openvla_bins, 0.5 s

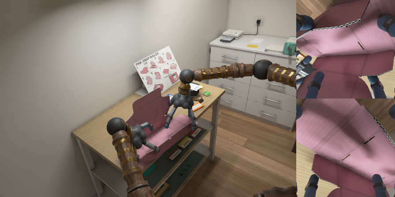R 188 131 1301, -9 89 44, -73 24 -64, 195, tips 0 -108 179, 108 0 179, 0 109 179, -109 0 179. L -21 241 1139, 40 43 81, -44 87 -24, 153, tips 0 87 179, 87 0 179, 0 -87 179, -86 0 179. Base. Camera 1683, -10 -84 -54

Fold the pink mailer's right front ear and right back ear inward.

128 128 128 128 128 128 209 128 137 128 114 128 128 128 114 128 143 128 128 128 128 128 128 128 128 210 128 128 128 128 128 128 128 128 128 128 128 128 128 128 128
